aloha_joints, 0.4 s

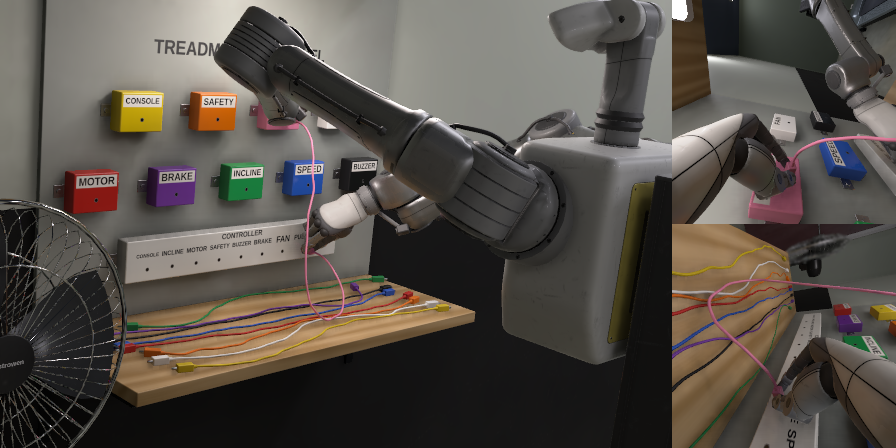R joints 83 52 -109 80 11 9 27, 810 -146 107, 70 3 -71, -5 100 0, 0, tips 17 39 134, 18 62 135, 7 49 68, -12 46 60. L joints 108 44 -105 83 39 2 33, 809 -59 385, 71 -25 -66, 1 94 -34, 0, tips 17 -39 134, 18 -61 136, 7 -48 67, -11 -47 60. Torso joints 755. Base. Camera -646 1217 588, 70 -69 -21, -68 -72 10
[1.880, 0.761, -1.840, 1.457, 0.681, 0.029, 0.573, 0.00, 0.017, -0.039, 0.134, 0.018, -0.061, 0.136, 0.007, -0.048, 0.067, -0.011, -0.047, 0.060, 1.454, 0.910, -1.894, 1.392, 0.190, 0.154, 0.473, 0.00, 0.017, 0.039, 0.134, 0.018, 0.062, 0.135, 0.007, 0.049, 0.068, -0.012, 0.046, 0.060, 0.755, 0.000, 0.000, 0.000]

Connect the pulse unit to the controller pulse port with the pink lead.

[1.882, 0.709, -1.895, 1.350, 0.710, 0.104, 0.572, 0.00, 0.020, -0.068, 0.122, 0.022, -0.033, 0.121, 0.007, -0.048, 0.067, -0.011, -0.047, 0.060, 1.449, 0.847, -1.914, 1.267, 0.218, 0.221, 0.469, 0.01, 0.021, 0.067, 0.122, 0.022, 0.035, 0.122, 0.007, 0.049, 0.067, -0.012, 0.046, 0.060, 0.755, 0.000, 0.000, 0.000]
